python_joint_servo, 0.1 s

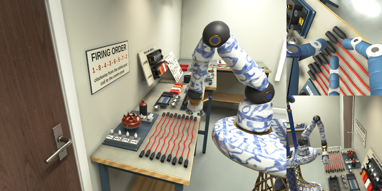R joints -33 38 -41 143 -75 19 -17, 332 -195 90, 0 -67 -74, 0 74 -67, 30, tips 0 -23 147, 20 12 146, -20 12 146. Torso joints 579. Base. Camera 271 894 623, 32 -87 -37, -94 -34 -3
arm.servo_j([-0.570, 0.662, -0.711, 2.501, -1.306, 0.336, -0.304])
arm.gripper.move(0.030)
arm.move_thumb(0.000, -0.023, 0.147)
arm.move_index(0.020, 0.012, 0.146)
arm.move_middle(-0.020, 0.012, 0.146)
torso.move(0.579)
base.move(0.000, 0.000, 0.000)

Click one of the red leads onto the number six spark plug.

arm.servo_j([-0.620, 0.795, -0.748, 2.495, -1.426, 0.264, -0.109])
